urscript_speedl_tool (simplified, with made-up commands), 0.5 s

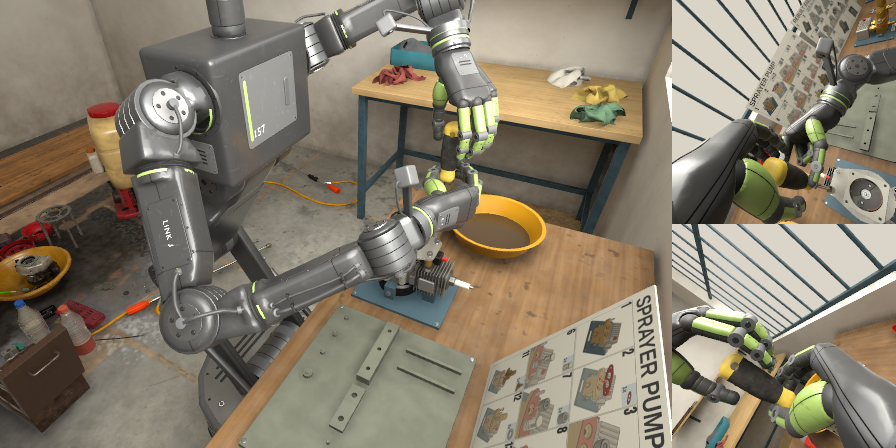R 185 370 642, 10 -1 100, 100 2 -9, 20, tips 16 30 124, 25 64 125, 7 65 125, -10 43 56, -22 42 51. L 181 316 643, 0 100 1, -35 -1 94, 58, tips 15 -11 125, 21 -83 126, 4 -83 125, -12 -84 122, -27 -86 109. Base. Camera 1476, -1 60 80, 100 2 0

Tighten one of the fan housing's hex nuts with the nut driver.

right: speedl(in_tool([-0.003, 0.002, -0.001, 0.00, 0.00, 0.00]), a=5)
right: rq_move(242)
right: set_thumb([0.000, 0.000, 0.000])
right: set_index([0.000, 0.000, 0.000])
right: set_middle([0.000, 0.000, 0.000])
right: set_ring([0.000, 0.000, 0.000])
right: set_little([0.000, 0.000, 0.000])
left: speedl(in_tool([0.000, 0.000, 0.000, 0.00, 0.00, 0.00]), a=5)
left: rq_move(102)
left: set_thumb([0.000, 0.000, 0.000])
left: set_index([0.000, 0.000, 0.000])
left: set_middle([0.000, 0.000, 0.000])
left: set_ring([0.000, 0.000, 0.000])
left: set_little([0.000, 0.000, 0.000])
set_base([0.000, 0.000, 0.000])
